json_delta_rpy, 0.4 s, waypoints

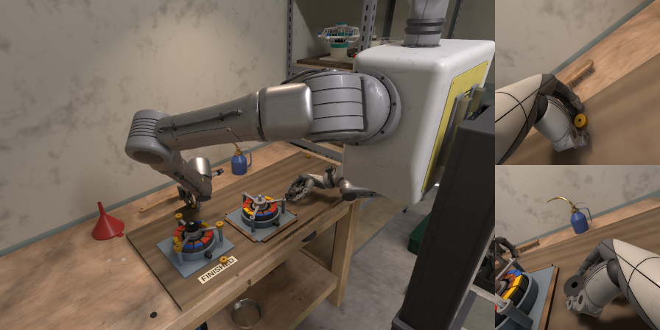R 453 -112 41, 28 77 -57, 94 -35 0, 23, tips 14 22 134, 16 75 135, 7 48 74, -11 44 66. L 690 195 34, 0 -1 -100, -100 0 0, 39, tips 14 -23 134, 25 -78 135, 7 -78 135, -11 -43 72. Base. Camera -173 654 709, 67 -58 -47, -67 -74 -4

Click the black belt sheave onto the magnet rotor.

{"right": {"position": {"x": 0.4, "y": -0.6, "z": 15.0}, "rotation": {"roll": -6.0, "pitch": 2.0, "yaw": 3.2}, "grip": 0.08, "thumb": {"thumb_x": 1.0, "thumb_y": 19.8, "thumb_z": -4.1}, "index": {"index_x": 2.4, "index_y": -17.8, "index_z": -4.9}, "middle": {"middle_x": 0.1, "middle_y": 0.0, "middle_z": -4.8}, "ring": {"ring_x": 0.0, "ring_y": 1.3, "ring_z": -4.9}}, "left": {"position": {"x": 0.1, "y": -0.1, "z": 0.0}, "thumb": {"thumb_x": -0.2, "thumb_y": -0.2, "thumb_z": 0.0}, "index": {"index_x": 0.0, "index_y": 0.1, "index_z": -0.1}, "middle": {"middle_x": 0.0, "middle_y": 0.6, "middle_z": -0.4}, "ring": {"ring_x": 0.0, "ring_y": 0.7, "ring_z": -0.3}}, "base": {"forward": 0.1, "left": -0.1, "turn_left": 0.0}}
